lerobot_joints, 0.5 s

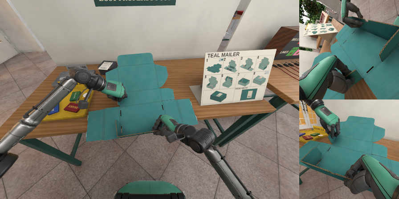R joints -8 23 -21 135 24 -55 30, 376 -23 822, 4 54 -84, 97 18 16, 0, tips 14 32 123, 21 43 123, 5 46 124, -12 47 117, -27 47 109. L joints 41 45 -32 109 68 -75 -57, 517 162 878, 37 12 -92, -6 99 11, 0, tips 17 -36 123, 21 -48 125, 5 -51 121, -13 -47 122, -28 -50 109. Torso joints 230. Base. Head 0 39. Camera 145 0 1280, 68 0 -73, 0 -100 0
{"right_j1.pos": -8.0, "right_j2.pos": 23.3, "right_j3.pos": -21.3, "right_j4.pos": 134.6, "right_j5.pos": 23.8, "right_j6.pos": -55.3, "right_j7.pos": 30.1, "right_grip.pos": 0, "right_thumb_x.pos": 14.1, "right_thumb_y.pos": 32.3, "right_thumb_z.pos": 123.5, "right_index_x.pos": 20.6, "right_index_y.pos": 43.4, "right_index_z.pos": 123.1, "right_middle_x.pos": 4.8, "right_middle_y.pos": 46.4, "right_middle_z.pos": 124.0, "right_ring_x.pos": -11.6, "right_ring_y.pos": 47.3, "right_ring_z.pos": 117.4, "right_little_x.pos": -27.4, "right_little_y.pos": 47.3, "right_little_z.pos": 108.9, "left_j1.pos": 41.3, "left_j2.pos": 44.9, "left_j3.pos": -31.7, "left_j4.pos": 108.9, "left_j5.pos": 68.4, "left_j6.pos": -74.8, "left_j7.pos": -56.6, "left_grip.pos": 0, "left_thumb_x.pos": 17.0, "left_thumb_y.pos": -35.9, "left_thumb_z.pos": 122.9, "left_index_x.pos": 21.1, "left_index_y.pos": -47.9, "left_index_z.pos": 124.9, "left_middle_x.pos": 4.7, "left_middle_y.pos": -50.5, "left_middle_z.pos": 120.5, "left_ring_x.pos": -12.6, "left_ring_y.pos": -47.2, "left_ring_z.pos": 121.7, "left_little_x.pos": -27.8, "left_little_y.pos": -49.8, "left_little_z.pos": 109.3, "t1.pos": 229.5, "forward.pos": 0.0, "left.pos": 0.0, "turn_left.pos": 0.0, "pan.pos": 0.1, "tilt.pos": 39.1}

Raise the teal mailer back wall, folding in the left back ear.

{"right_j1.pos": 4.8, "right_j2.pos": 18.7, "right_j3.pos": -21.8, "right_j4.pos": 129.4, "right_j5.pos": 28.7, "right_j6.pos": -74.7, "right_j7.pos": 36.3, "right_grip.pos": 0, "right_thumb_x.pos": 19.4, "right_thumb_y.pos": 65.6, "right_thumb_z.pos": 108.4, "right_index_x.pos": 17.4, "right_index_y.pos": 21.5, "right_index_z.pos": 109.1, "right_middle_x.pos": 4.7, "right_middle_y.pos": 41.7, "right_middle_z.pos": 121.2, "right_ring_x.pos": -11.5, "right_ring_y.pos": 45.1, "right_ring_z.pos": 116.4, "right_little_x.pos": -27.3, "right_little_y.pos": 47.1, "right_little_z.pos": 108.8, "left_j1.pos": 23.4, "left_j2.pos": 52.0, "left_j3.pos": -30.5, "left_j4.pos": 121.3, "left_j5.pos": 48.1, "left_j6.pos": -50.2, "left_j7.pos": -58.5, "left_grip.pos": 0, "left_thumb_x.pos": 20.0, "left_thumb_y.pos": -71.3, "left_thumb_z.pos": 104.0, "left_index_x.pos": 17.2, "left_index_y.pos": -20.0, "left_index_z.pos": 108.3, "left_middle_x.pos": 4.7, "left_middle_y.pos": -51.0, "left_middle_z.pos": 120.5, "left_ring_x.pos": -12.5, "left_ring_y.pos": -47.5, "left_ring_z.pos": 121.7, "left_little_x.pos": -27.8, "left_little_y.pos": -50.4, "left_little_z.pos": 109.3, "t1.pos": 229.1, "forward.pos": -0.1, "left.pos": 0.0, "turn_left.pos": 0.0, "pan.pos": 0.1, "tilt.pos": 39.1}
